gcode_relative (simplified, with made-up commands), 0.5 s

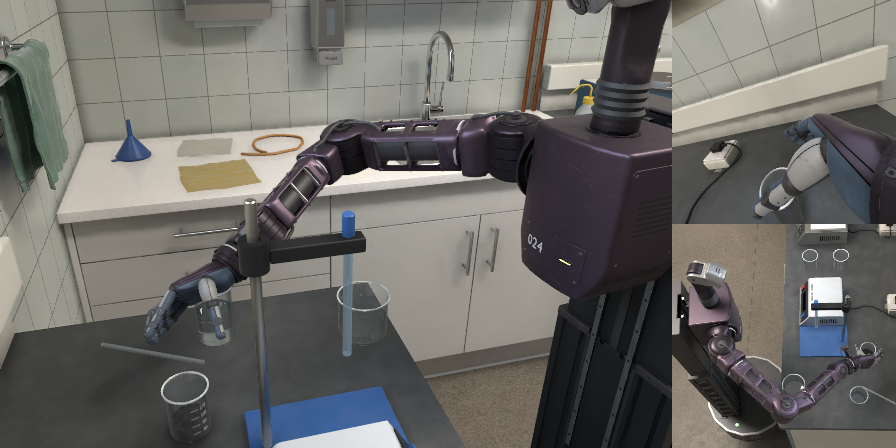R 629 -143 1051, 31 79 -52, 93 -37 0, 81, tips 13 -10 103, 18 89 104, 3 90 105, -11 90 102, -24 88 86. Camera 678 544 1546, -34 -83 -44, -93 38 0

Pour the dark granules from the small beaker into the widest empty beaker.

G91 G1 X7.1 Y12.0 Z-48.1
